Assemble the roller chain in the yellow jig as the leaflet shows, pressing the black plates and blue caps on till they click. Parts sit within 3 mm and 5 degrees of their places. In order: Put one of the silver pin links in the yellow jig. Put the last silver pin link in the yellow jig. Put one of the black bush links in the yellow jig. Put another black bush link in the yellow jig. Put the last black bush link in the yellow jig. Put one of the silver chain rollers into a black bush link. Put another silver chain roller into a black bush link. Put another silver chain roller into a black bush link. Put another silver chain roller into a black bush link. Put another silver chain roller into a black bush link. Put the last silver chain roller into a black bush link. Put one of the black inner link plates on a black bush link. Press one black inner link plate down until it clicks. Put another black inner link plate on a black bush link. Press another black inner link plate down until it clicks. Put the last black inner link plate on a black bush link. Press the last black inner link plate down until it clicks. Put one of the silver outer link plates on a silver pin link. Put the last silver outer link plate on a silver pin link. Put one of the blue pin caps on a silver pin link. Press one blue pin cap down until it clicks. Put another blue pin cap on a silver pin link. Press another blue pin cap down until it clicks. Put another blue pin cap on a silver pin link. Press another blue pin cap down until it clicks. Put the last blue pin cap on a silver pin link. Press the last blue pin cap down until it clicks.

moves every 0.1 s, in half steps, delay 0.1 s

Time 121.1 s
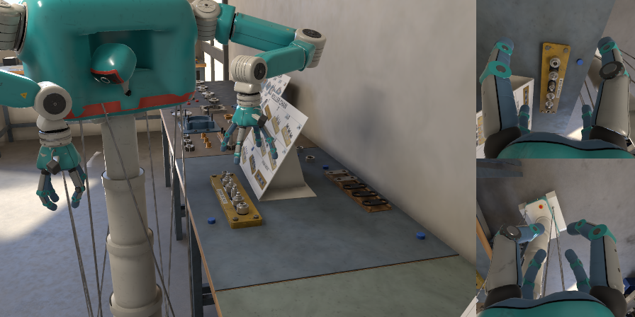C520 R412596463500600500413500549045t500471623i529500623m500529623r471500623e354512432 L511591524500600500458500409126t500573623i573500623m500427623r427500623e554531581

E571495
R494496506 L495496504 E598492
E622491
E643489
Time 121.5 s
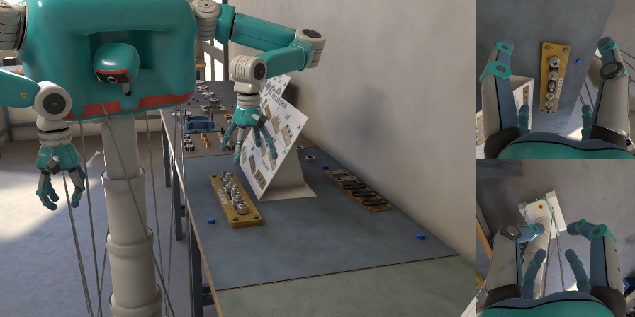C520 R411596464500600500413500549045t500471623i529500623m500529623r471500623e354512432 L510591525500600500458500409126t500573623i573500623m500427623r427500623e554531581

E658488
E667487
R499496504 L498496506 E670487
E667488
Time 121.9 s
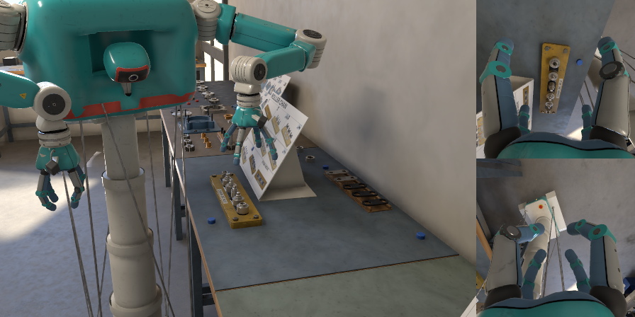C520 R411596464500600500413500549045t500471623i529500623m500529623r471500623e353512432 L510591524500600500458500409126t500573623i573500623m500427623r427500623e554531581

E657488
R502498499 E642489
E622491
E597493
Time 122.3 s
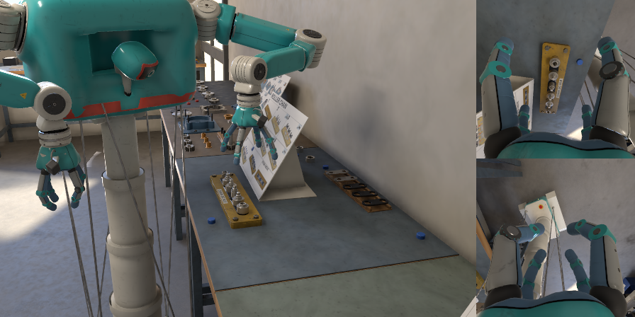C520 R411596463500600500413500549045t500471623i529500623m500529623r471500623e354512432 L510591524500600500458500409126t500573623i573500623m500427623r427500623e554531581

R498498502 E568495
E539497
hold
hold
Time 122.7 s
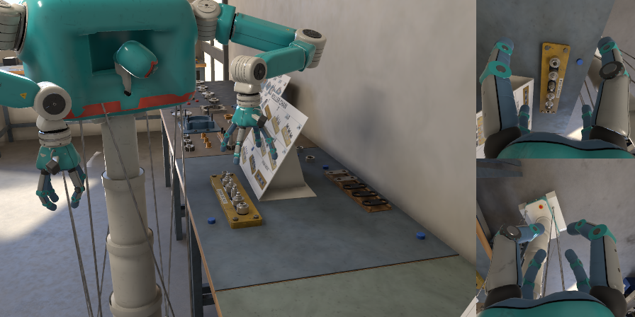C520 R411596463500600500413500549045t500471623i529500623m500529623r471500623e354512432 L510591524500600500458500409126t500573623i573500623m500427623r427500623e554531581

hold
hold
hold
hold
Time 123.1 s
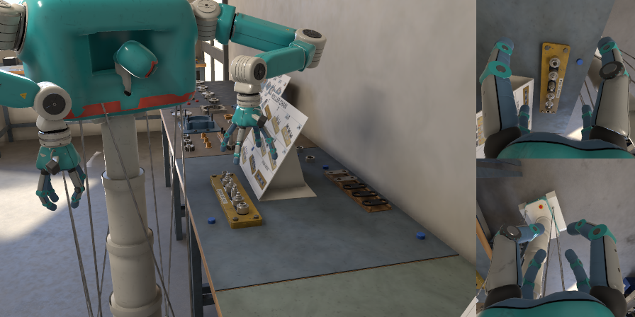C520 R411596464500600500413500549045t500471623i529500623m500529623r471500623e354512432 L510591524500600500458500409126t500573623i573500623m500427623r427500623e554531581

L522504515500484500500t500495500i495500500m500505500r505500500
L549510530500468500500t500488500i488500500m500512500r512500500
L573516544500454500500t500488500i488500500m500512500r512500500
L584520553500446500500t500490500i489500500m500511500r511500500
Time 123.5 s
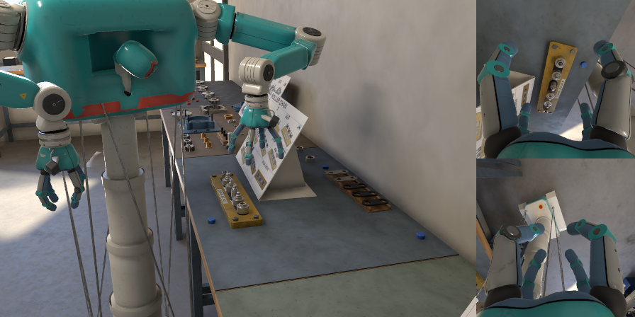C520 R411596463500600500413500549045t500471623i529500623m500529623r471500623e354512432 L517593528500600500473500404116t500565624i565500624m500435624r435500624e555530587

L590522555500440500500t500493500i489500500m500511500r511500500
L590522555500440500500t500495500i489500500m500511500r511500500
L590520553500442498500t500495500i489500500m500511500r511500500
L590520553500442498500t500495500i489500500m500511500r511500500
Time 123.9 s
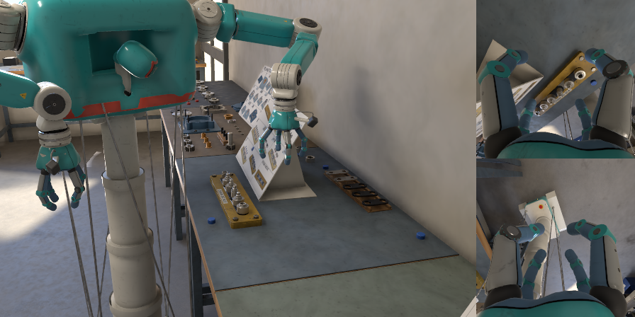C520 R411596464500600500413500549045t500471623i529500623m500529623r471500623e354512432 L537598541500600500518500402095t500556624i552500623m500448624r448500623e555524606

L590522555500440500500t500493500i489500500m500511500r511500500
L590522555500440500500t500492500i488500500m500512500r512500500
L588522555500442498500t500491500i488500500m500512500r512500500
L586522555500442498500t500491500i489500500m500511500r511500500
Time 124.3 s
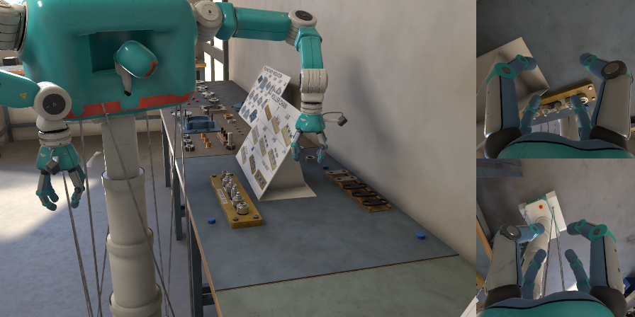C520 R411596464500600500413500549045t500471623i529500623m500529623r471500623e354512432 L557604553499600500559501419074t500548624i540500624m500460624r460500624e553519617

L580522563500438500500t500491500i494500500m500506500r506500500
L570522572500436500500t500488500i496500500m500504500r504500500e491482526
L549522584500436498500t500496499i493500498m500507498r507500498
L531522591502438498500t500485496i477500492m500522492r523500492
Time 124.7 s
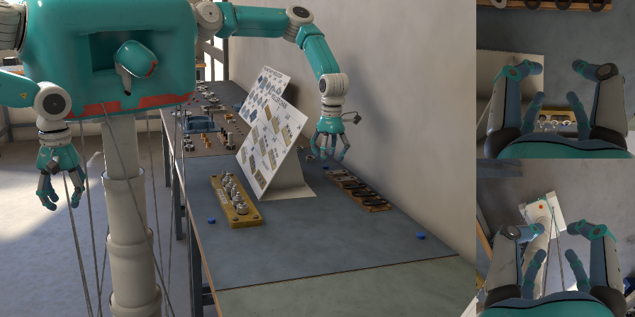C520 R411596464500600500413500549045t500471623i529500623m500529623r471500623e354512432 L573609567500600500590500455054t500536624i532500624m500468624r468500624e551516623

L515522601502438500500t500497499i496500499m500504499r504500499
L501522604500440500500t500487496i487500495m500513495r513500495
L492522608500440500500t500502502i512500504m500488504r488500504
L490520606500442500500m500490503
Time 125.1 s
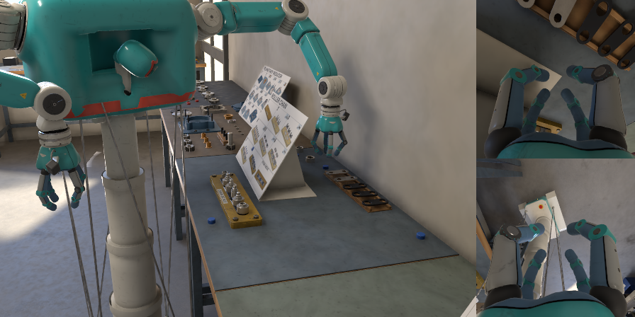C520 R411596464500600500413500549045t500471623i529500623m500529623r471500623e354512432 L575615589500600500600500501032t500526621i519500620m500481620r481500620e547510630

L492520606500442498500
L492520606500440498500i506500501r494500501
L490520606500440500500t500501500
L490522608500442500500
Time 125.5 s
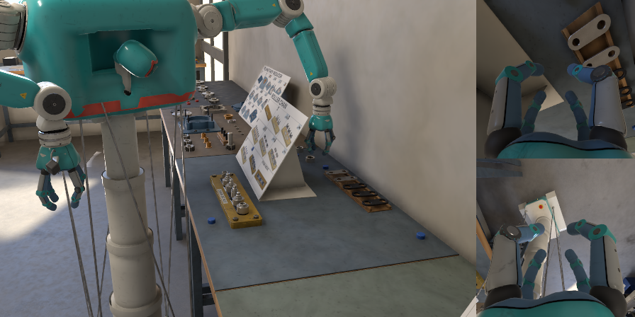C520 R411596464500600500413500549045t500471623i529500623m500529623r471500623e354512432 L574620612500600500589500545047t500530623i530500623m500470623r470500623e544505636

L490522606500442500500
L490520606502442500500
L492520606502442500500
L492522606500440500500
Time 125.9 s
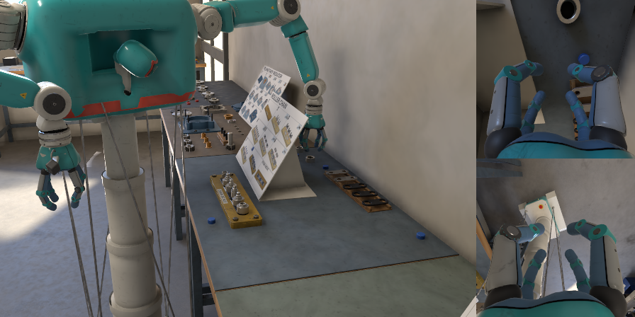C520 R411596464500600500413500549045t500471623i529500623m500529623r471500623e354512432 L571625636500600500561500579047t500531623i531500623m500470623r469500623e541505639

L490522606500440500500
L491522602500444500500
L491526578500456498500
L494530552500470498500
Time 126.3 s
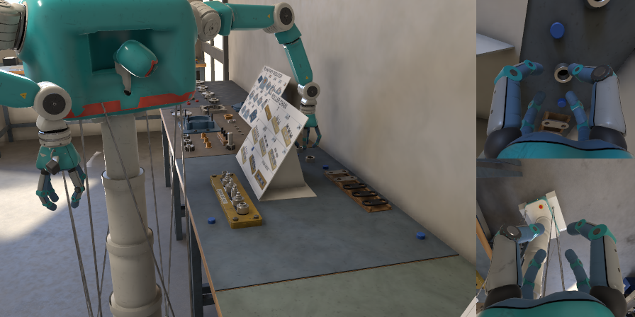C520 R411596464500600500413500549045t500471623i529500623m500529623r471500623e354511432 L569630658500600500522500597048t500531623i531500623m500470623r469500623e537512645

L497518524500486500500
hold
L500498500
hold
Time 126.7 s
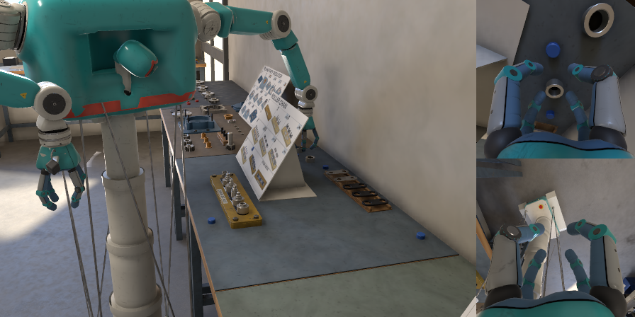C520 R411596464500600500413500549045t500471623i529500623m500529623r471500623e354511432 L569634662500600500513500599048t500531623i531500623m500470623r469500623e535518648

L500496496
L503488474500504500500
L506478448500508500500
L507470422500512500500
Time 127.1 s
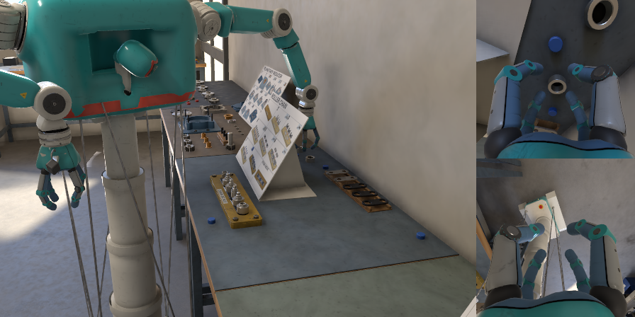C520 R411596464500600500413500549045t500471623i529500623m500529623r471500623e354512432 L569633659500600500515500599048t500531623i531500623m500470623r469500623e536517647

L507464404500516500500
L509460398500516500500
L509460398500516500500
L509462398500516502500
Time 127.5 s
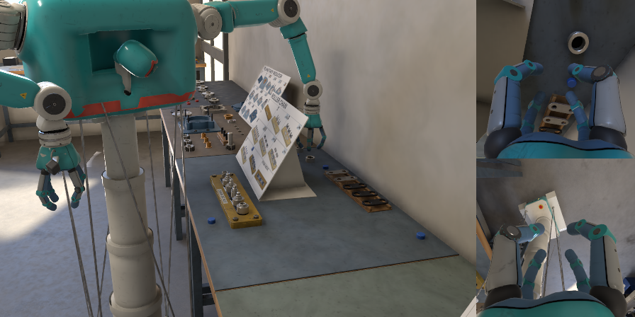C520 R411596464500600500413500549045t500471623i529500623m500529623r471500623e354512432 L572625638500600500526500597048t500531623i531500623m500470623r469500623e541507640

L509462398500516502500
L509462398500516500500
L507462398498516500500
L507462400498516500500
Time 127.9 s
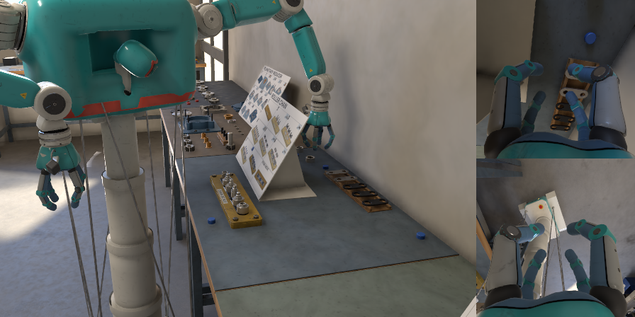C520 R411596464500600500413500549045t500471623i529500623m500529623r471500623e354512432 L574617616500600500538500593048t500531623i531500623m500470623r469500623e543501636

L509462400500518500500
L509462398500518500500
L507462398500516500500
L507460398500516500500
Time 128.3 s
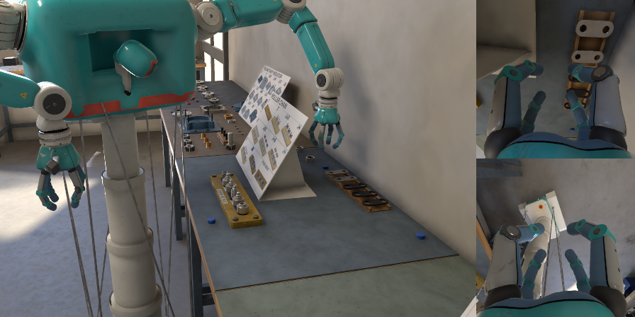C520 R411596464500600500413500549045t500471623i529500623m500529623r471500623e354512432 L576609593500600500550500587048t500531623i531500623m500470623r469500623e545501632

L509460398500516502500
L509462398500516500500
L505462400500518500500
L493458402498518500500
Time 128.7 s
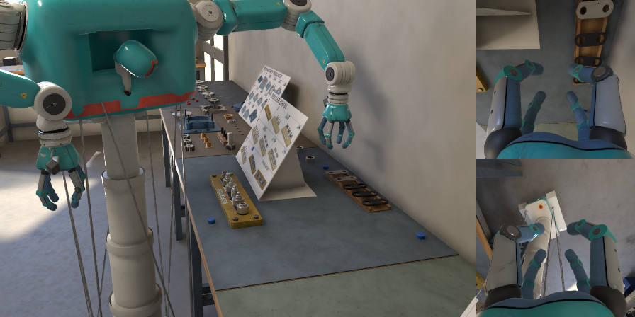C520 R411596464500600500413500549045t500471623i529500623m500529623r471500623e354512432 L578600571500600501560499580048t500531623i531500623m500470623r469500623e549507626

L477456405498518500500
L455456418500520500500
L434456432500520500500
L418456445500518500500
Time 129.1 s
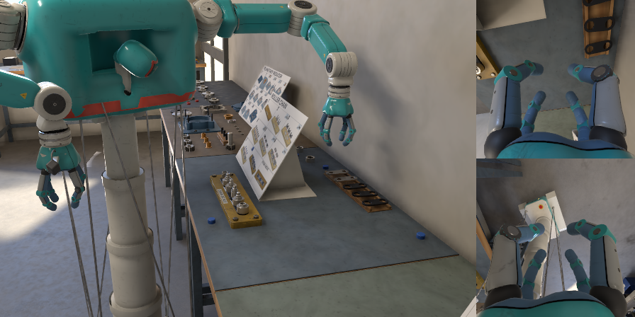C520 R411596463500600500413500549045t500471623i529500623m500529623r471500623e354512432 L572591551500600500571500570048t500531623i531500623m500470623r469500623e553511617

L409458459500516500500
L405460465500516502500
L403460465500516502500e509498470
L403460465500518500500
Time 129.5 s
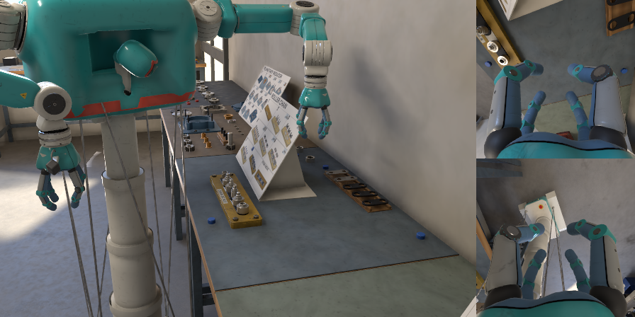C520 R411596464500600500413500549045t500471623i529500623m500529623r471500623e354512432 L552583542500600500579500561048t500531623i531500623m500470623r469500623e555511612

L403460463500518500500
L403462465500516502500
L403462465500516502500
L405460465500516500500
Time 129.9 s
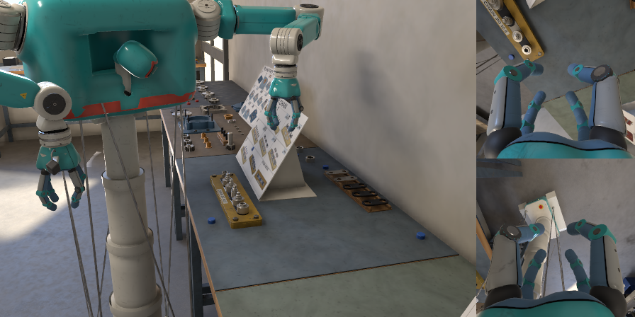C520 R411596464500600500413500549045t500471623i529500623m500529623r471500623e354512432 L531575533500600500587500550048t500531623i531500623m500470623r469500623e557513602

L407460465500516500500
L421468471500514502500
L441476480500510502500
L468486491
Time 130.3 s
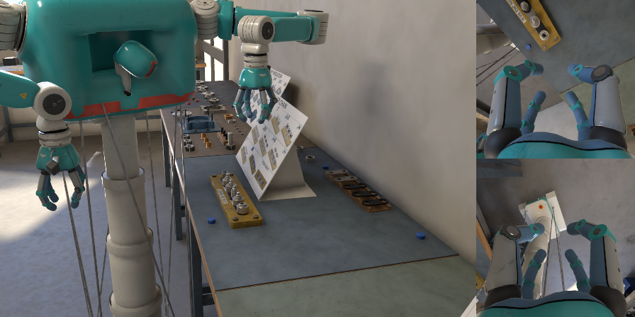C520 R411596463500600500413500549045t500471623i529500623m500529623r471500623e354512432 L513567526500600500592500540048t500531623i531500623m500470623r469500623e557516585

L490494498500502500500
hold
L500498502
hold
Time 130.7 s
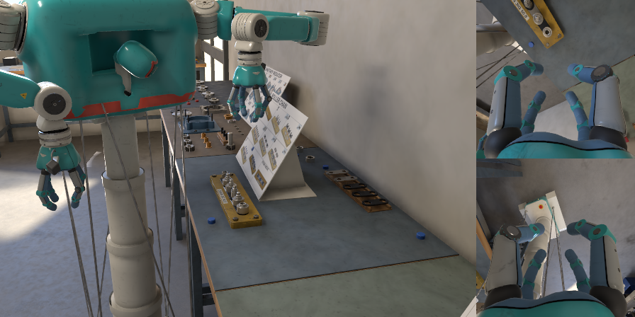C520 R411596464500600500413500549045t500471623i529500623m500529623r471500623e354512432 L511566525500600500592500539048t500531623i531500623m500470623r469500623e557517580

L500498502500502500500e500492500
L500498502500506500500e500492500
L498496502500512500500e502494502
L496498500500520500500
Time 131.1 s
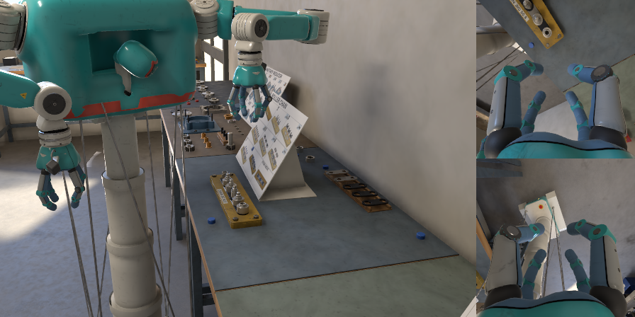C520 R411596463500600500413500549045t500471623i529500623m500529623r471500623e354512432 L511566525500600500593500536048t500531623i531500623m500470623r469500623e557516580

L496498500500528500500e502490498
L496498500500534500500
L496498500500538500500e502484498
L496498500500544500500
